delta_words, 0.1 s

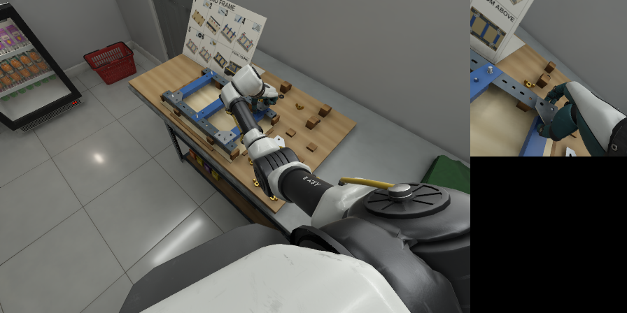R 103 617 628, 2 100 1, 70 -2 71, 49, tips 15 14 124, 24 77 126, 6 79 125, -10 40 64, -22 40 58. Base. Head -26 57. Camera 709, 0 84 54, 100 0 0

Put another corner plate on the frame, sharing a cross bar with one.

R right 0 open 2t500498500i500502500m500502500r500500500l500500500 B500500500
